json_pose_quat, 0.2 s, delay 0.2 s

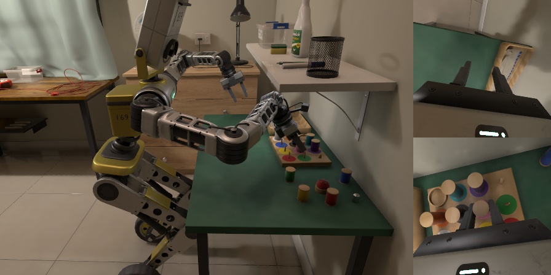R 583 -130 761, 57 -1 -82, -2 -100 0, 29. L 409 294 830, 42 -3 -91, 90 -6 42, 49. Base. Camera 246 -1012 1212, -1 91 -42, 100 0 -3
{"right": {"position": [0.583, -0.130, 0.761], "rotation": [0.005, 0.954, -0.010, 0.300], "gripper": 0.029}, "left": {"position": [0.409, 0.294, 0.830], "rotation": [0.157, 0.713, 0.667, 0.148], "gripper": 0.049}, "base": [0.000, 0.000, 0.000]}

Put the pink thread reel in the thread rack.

{"right": {"position": [0.582, -0.130, 0.760], "rotation": [0.003, 0.954, -0.006, 0.301], "gripper": 0.039}}
